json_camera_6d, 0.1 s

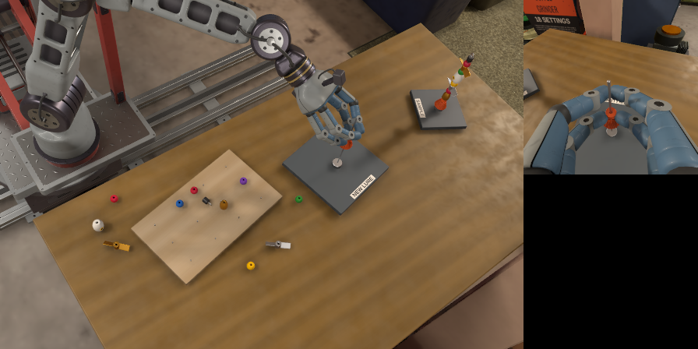R 179 -83 1089, 65 69 32, -52 71 -47, 0, tips 18 -7 146, 18 6 146, -18 12 146, -18 -12 146. Camera 1011, 11 -50 -86
{"arm": {"position": [0.179, -0.083, 1.089], "rotation": [0.553, -0.140, -0.821, -0.525, 0.707, -0.474], "gripper": 0.000, "thumb": [0.018, -0.007, 0.146], "index": [0.018, 0.006, 0.146], "middle": [-0.018, 0.012, 0.146], "ring": [-0.018, -0.012, 0.146]}}

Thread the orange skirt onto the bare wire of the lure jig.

{"arm": {"position": [0.173, -0.062, 1.128], "rotation": [0.554, -0.140, -0.821, -0.524, 0.708, -0.474], "gripper": 0.000, "thumb": [0.018, -0.005, 0.145], "index": [0.018, 0.003, 0.145], "middle": [-0.018, 0.009, 0.145], "ring": [-0.018, -0.009, 0.144]}}
